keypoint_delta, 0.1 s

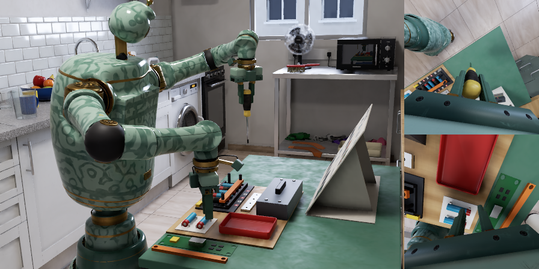R 0 506 1179, 1 100 0, 16 0 -99, 28. L 153 294 1712, -1 100 5, 92 -1 39, 29. Base. Camera 568, -1 24 97, 100 3 0

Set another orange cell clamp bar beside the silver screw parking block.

R519490556489501498510501504 L500500500491500497510500505 B500500500
